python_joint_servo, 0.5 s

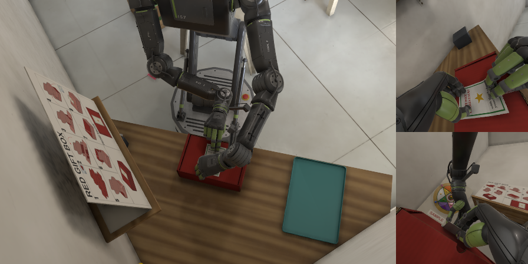R joints 44 -15 -88 62 -59 -80 100, 536 186 940, 89 2 -45, 45 1 89, 0, tips 15 41 124, 24 53 125, 6 52 125, -10 41 59, -21 40 53. L joints 69 24 -50 44 89 -81 -64, 617 183 935, -4 -2 -100, -25 97 -1, 29, tips 15 -25 124, 21 -69 126, 4 -68 125, -12 -70 122, -27 -72 109. Torso joints 449. Base. Camera 1045 382 2315, -37 -18 -91, -25 96 -9
right.servo_j([0.762, -0.263, -1.532, 1.084, -1.022, -1.395, 1.749])
right.gripper.move(0.000)
right.move_thumb(0.015, 0.041, 0.124)
right.move_index(0.024, 0.053, 0.125)
right.move_middle(0.006, 0.052, 0.125)
right.move_ring(-0.010, 0.041, 0.059)
right.move_little(-0.021, 0.040, 0.053)
left.servo_j([1.205, 0.411, -0.880, 0.761, 1.557, -1.415, -1.123])
left.gripper.move(0.029)
left.move_thumb(0.015, -0.025, 0.124)
left.move_index(0.021, -0.069, 0.126)
left.move_middle(0.004, -0.068, 0.125)
left.move_ring(-0.012, -0.070, 0.122)
left.move_little(-0.027, -0.072, 0.109)
torso.move(0.449)
base.move(0.000, 0.000, 0.000)

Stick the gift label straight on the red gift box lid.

right.servo_j([0.763, -0.262, -1.531, 1.081, -1.020, -1.393, 1.750])
right.move_thumb(0.015, 0.046, 0.122)
right.move_index(0.023, 0.049, 0.124)
right.move_middle(0.006, 0.049, 0.124)
right.move_ring(-0.010, 0.040, 0.059)
right.move_little(-0.021, 0.040, 0.054)
left.servo_j([1.198, 0.403, -0.886, 0.743, 1.551, -1.414, -1.133])
left.gripper.move(0.033)
left.move_thumb(0.015, -0.025, 0.125)
left.move_index(0.021, -0.070, 0.125)
left.move_middle(0.004, -0.074, 0.128)
left.move_little(-0.028, -0.072, 0.109)
